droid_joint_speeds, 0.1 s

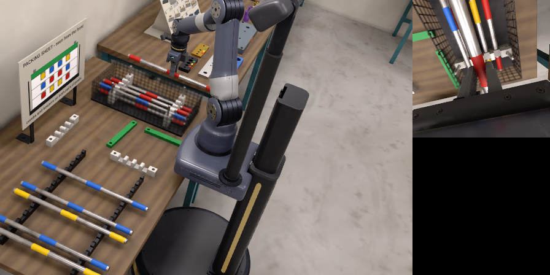R joints 39 26 98 0 56 -40, 366 -246 1029, 0 1 -100, 1 -100 -1, 19. Torso joints 573. Base. Camera -166 1386 2137, 14 -76 -64, -91 -35 21

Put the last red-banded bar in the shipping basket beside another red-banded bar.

[-0.21, 0.37, -0.38, 0.00, -0.03, 0.21, 1.00, 0.000, 0.000, 0.000, 0.00]
